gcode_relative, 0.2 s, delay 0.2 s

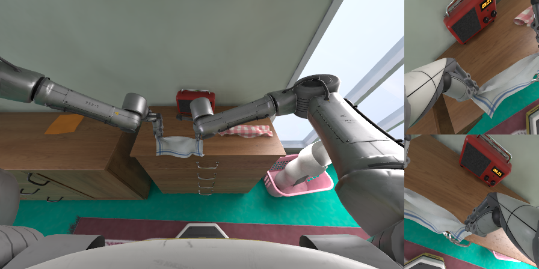R 566 22 979, -27 7 -96, 96 -11 -27, 0, tips 17 41 135, 26 53 135, 10 57 136, -11 51 132. L 588 227 978, -28 -1 -96, -95 11 28, 0, tips 18 -46 133, 26 -51 135, 7 -55 135, -12 -51 132. Base. Head 0 50. Camera 133 1 1530, 63 0 -77, 0 -100 0

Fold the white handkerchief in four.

T1 G91 G1 X20.1 Y-1.9 Z-18.6 A0.8 B5.1 C0.1 S0.0
T2 G91 G1 X21.2 Y-1.8 Z-18.5 A0.6 B4.9 C-0.2 S0.0
